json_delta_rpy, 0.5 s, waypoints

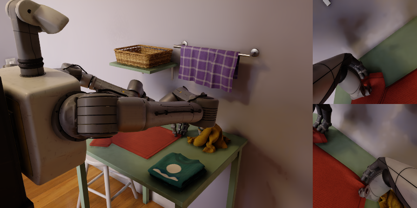R 740 -35 17, 0 0 -100, 100 1 0, 21, tips 16 32 134, 25 69 135, 6 69 135, -11 69 131. L 807 213 16, 1 0 -100, -100 -1 -1, 28, tips 15 -28 134, 25 -72 136, 6 -72 135, -11 -72 131. Base. Camera -283 -734 662, 72 59 -36, 64 -77 0

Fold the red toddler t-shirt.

{"right": {"position": {"x": -4.9, "y": -0.7, "z": -2.9}, "rotation": {"roll": 0.0, "pitch": -0.1, "yaw": 0.0}, "grip": 0.04, "thumb": {"thumb_x": 1.5, "thumb_y": 8.2, "thumb_z": 0.1}, "index": {"index_x": 0.0, "index_y": -8.3, "index_z": 0.1}, "middle": {"middle_x": 0.0, "middle_y": -9.8, "middle_z": 0.1}, "ring": {"ring_x": 0.0, "ring_y": -9.9, "ring_z": 0.1}}, "left": {"position": {"x": -6.3, "y": 0.2, "z": -2.8}, "rotation": {"roll": -0.1, "pitch": 0.2, "yaw": 0.1}, "grip": 0.11, "thumb": {"thumb_x": 1.4, "thumb_y": -7.9, "thumb_z": 0.5}, "index": {"index_x": 0.0, "index_y": 11.2, "index_z": 0.1}, "middle": {"middle_x": 0.0, "middle_y": 9.1, "middle_z": 0.5}, "ring": {"ring_x": 0.0, "ring_y": 9.9, "ring_z": 0.0}}}
